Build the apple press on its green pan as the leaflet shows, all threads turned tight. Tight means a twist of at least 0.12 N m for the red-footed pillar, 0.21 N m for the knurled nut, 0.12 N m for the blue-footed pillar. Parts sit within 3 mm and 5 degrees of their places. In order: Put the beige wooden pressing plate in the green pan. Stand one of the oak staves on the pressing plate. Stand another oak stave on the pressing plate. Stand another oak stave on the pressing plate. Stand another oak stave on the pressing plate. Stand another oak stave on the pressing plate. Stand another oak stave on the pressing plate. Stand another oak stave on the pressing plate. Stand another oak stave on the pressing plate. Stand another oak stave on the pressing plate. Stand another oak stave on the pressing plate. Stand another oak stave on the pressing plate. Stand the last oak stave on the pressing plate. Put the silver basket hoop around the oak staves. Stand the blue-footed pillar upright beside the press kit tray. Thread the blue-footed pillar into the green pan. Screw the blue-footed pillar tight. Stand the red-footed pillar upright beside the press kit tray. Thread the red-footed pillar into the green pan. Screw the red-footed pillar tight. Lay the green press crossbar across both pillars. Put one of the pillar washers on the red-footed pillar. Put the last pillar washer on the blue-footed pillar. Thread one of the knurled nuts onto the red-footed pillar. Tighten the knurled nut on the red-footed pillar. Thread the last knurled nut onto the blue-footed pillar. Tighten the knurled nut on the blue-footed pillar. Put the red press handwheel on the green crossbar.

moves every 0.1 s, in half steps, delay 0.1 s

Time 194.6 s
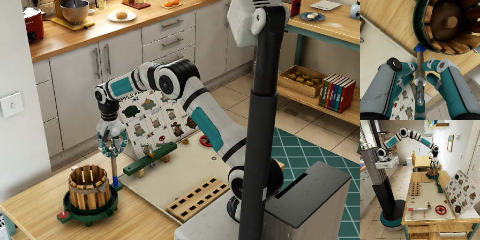C531 R437754620500600500439500579026t500479647i520493647m513517646r488517647l480493647e502646555

R502498500500396500500
R502498500500396500500
R504496500500396500500
R504498498500396500500
R504498498500396502500
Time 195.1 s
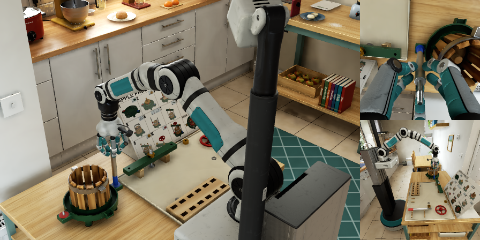C531 R437754620500600500400500494026t500479647i520493647m513517646r488517647l480493647e502646555

R502498498500396500500
R502498500500398500500
R502498500500398500500
R504498500500396500500
R504498498500396500500
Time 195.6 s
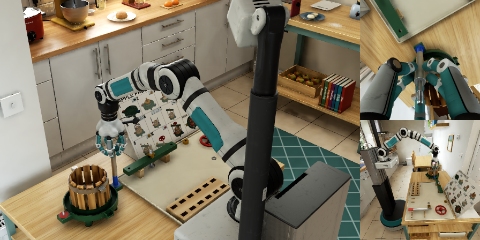C531 R437754620500600500448500414026t500479647i520493647m513517646r488517647l480493647e502646555

R502498498500396500500
R502496500500396502500
R504498500500396502500
R504498500500406500500
R502498498500444500500
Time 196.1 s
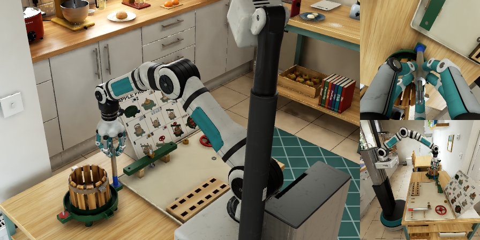C531 R437754620500600500541500409026t500479647i520493647m513517646r488517647l480493647e502646555

R502498498
R504498500500498500500
hold
Rt500502500i497501500m499499500r501498500l502501500
R502498500500502500500t500505500i494502500m497496500r503496500l505502500
R502498498500506500500t500505500r503496500l505502500
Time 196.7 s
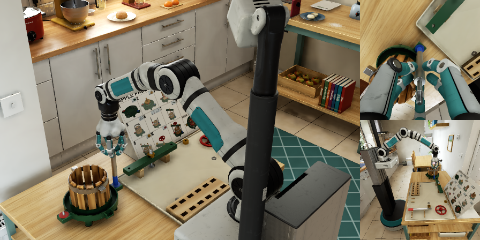C531 R438754620500600500555500417025t500480647i519494647m512517646r488517647l480494647e502646555

R502498498500508500500t500505500i494502499m497496500r503495500l506502500
R502498498500512500500t500500499i498501499m497496500r504495500l504501500
R504498500500520502500t500502499i496501498m499499499r502498498l503501498
R504498500500536502500t500506497i492503495m496495496r504494495l507502495
R504498500500566500500t500509496i487505493m493492494r506491493l511503493
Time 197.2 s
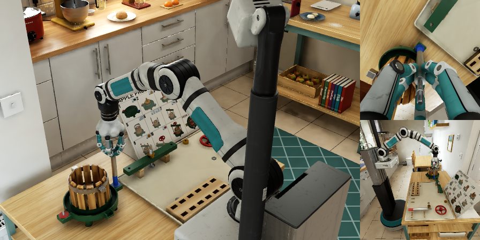C531 R437754620500600500546500411017t500483647i516494648m510513647r491513648l484495648e502646555

R502498498500592500500t500510495i486506492m492490493r507488492l514503492
R502498498500604500500
R504496498500606500500
R502496500500608500500l513502493
R502496500500608500500
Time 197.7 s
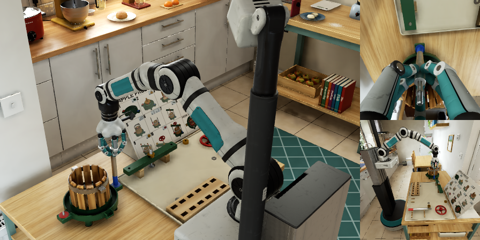C531 R437755620500600500467500405015t500485646i514495647m509512646r491513647l485496647e502646555

R504496498500606500500
R504496498500606500500
R502496500500608500500
R502496500500608500500
R504496500500608500500
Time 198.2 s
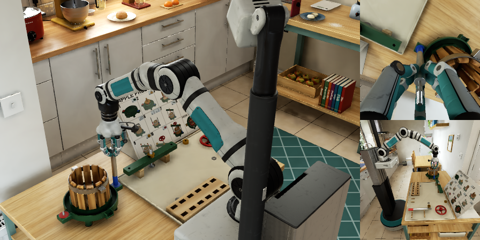C531 R437755620500600500403500477015t500485646i514495647m509512646r491513647l485496647e502646555

R504498500500606500500
R504498500500606500500
R504496498500608500500
R504496500500608502500
R504498500500608502500i488506493r506488493l514501493
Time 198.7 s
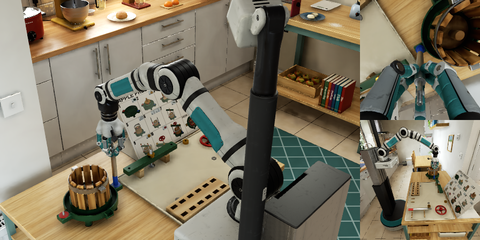C531 R437755620501600500428500569015t500485646i514495647m509512646r491513647l485496647e502646555

R504496498500606500500
R502496498500606500500
R502498500500608500500
R504496500500608500500
R504496498500606500500
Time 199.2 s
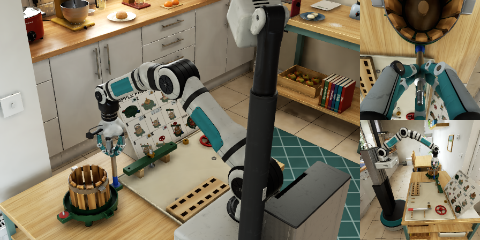C531 R437755620500600500519500598015t500485646i514495647m509512646r491513647l485496647e502646555

R504498498500606500500
R504498498500608500500
R504498498500608500500
R504498498500608500500
R504498498500606500500
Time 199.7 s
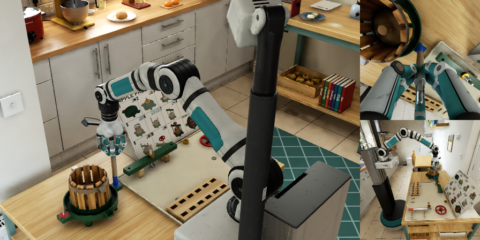C531 R437755620500600500593500537015t500485646i515495647m509512646r491513647l485495647e502646555

R502498498500606500500
R502498498500608500500
R504496500500584500500
R504496500500540500500
hold
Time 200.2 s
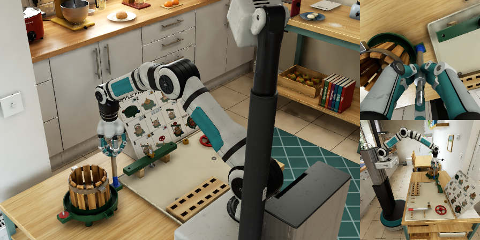C531 R437755620500600500585500447015t500485647i514495647m509512646r491513647l485495647e502646555

hold
R502498498500498500500t500507497i491505495m495493495r504491495l510501495
R502498498500494500500t500502499i497502499m498497499r502497499l504500499
R502496498500488500500t500499500i501500500m500501500r500501500l499500500
R504498498500476500500
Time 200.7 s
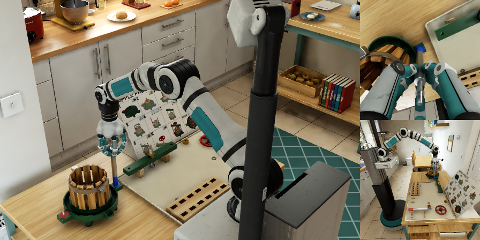C531 R437755620500600500583500445016t500484647i515495647m509513646r491513647l485495647e502646555

R502498500500444500500t500500499m501500499r500501499l499500499
R502498500500414500500t500499499i500500499m501500499r499501499
R502498500500398500500t500497500i502499500m502502500r498502500l497499500
R504498498500396500500t500496500i504498499m503503500r498503500l497499500
R504498498500396500500m502503500l497499500
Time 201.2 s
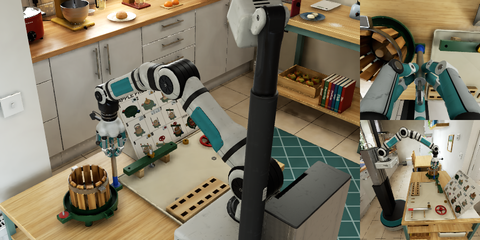C531 R437755620500600500600500501021t500482646i517495647m511514646r489515646l483495647e502646555

R502498500500396500500t500499500m501501500
R502498500500394500500
R504498500500394500500
R504498500500396500500
R504498500500396500500
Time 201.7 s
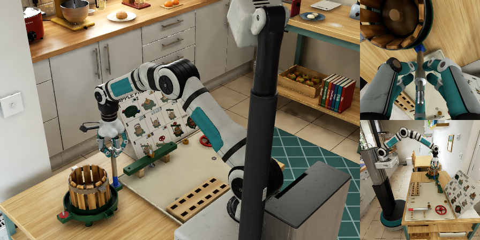C531 R437755620500600500555499584026t500479647i520493646m512517646r488517647l480494647e502646555

R502498500498396500500
R502498498498396500500
R502498498500394500500
R502496500500394502500
R504498500500396500500
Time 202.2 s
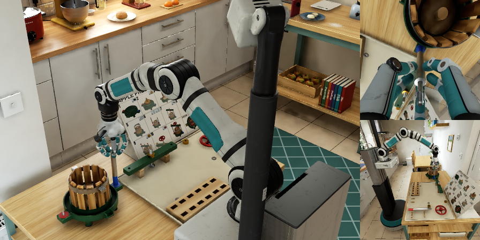C531 R437755620500600500461500592026t500479647i520493646m512517646r488517647l480494647e502646555

R504498500500396500500
R502498498500396500500
R502498500500396500500
R504498500500394500500
R504498498500394500500
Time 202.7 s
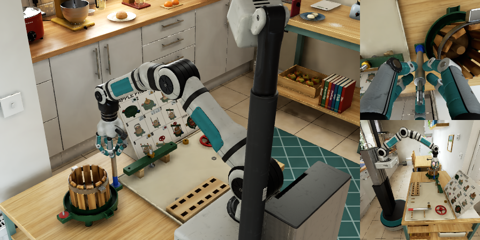C531 R437755620500600500402500520026t500479647i520493646m512517646r488517647l480494647e502646555

R502498498500396500500
R502498498500396500500
R502498500500396500500
R504498500500396500500
R504498500500394500500
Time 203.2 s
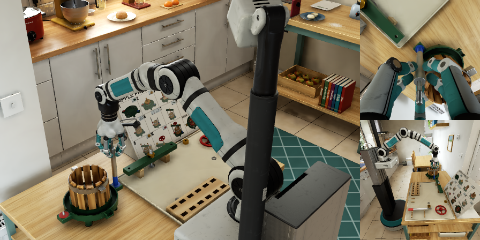C531 R437755620500600500429500430026t500479647i520493646m512517646r488517647l480494647e502646555

R504498500500394500500
R502498500500422500500
R502498498500466500500
hold
R504496500500500502500
